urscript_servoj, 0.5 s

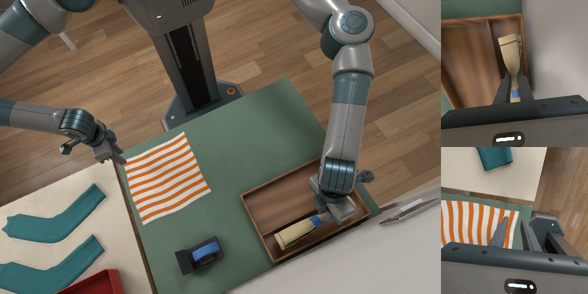R joints 36 80 -64 137 -116 78 147, 347 -395 838, 0 0 -100, -100 -1 0, 32. L joints 79 14 -95 53 -104 67 -48, 831 131 851, 25 0 -97, 97 1 25, 17. Torso joints 741. Base. Camera 841 -117 1702, -39 6 -92, 41 91 -11
servoj([0.6351, 1.3934, -1.1161, 2.3945, -2.0267, 1.3612, 2.5737]) # right
rq_move(191) # right
servoj([1.3872, 0.2515, -1.6539, 0.9172, -1.8104, 1.1623, -0.8296]) # left
rq_move(221) # left
set_torso([0.741])
set_base([0.000, 0.000, 0.0000])

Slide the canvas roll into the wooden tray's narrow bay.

servoj([1.3296, 0.2020, -1.6580, 0.7966, -1.8203, 1.0955, -0.8859]) # left
rq_move(228) # left
set_base([0.000, 0.000, 0.0002])
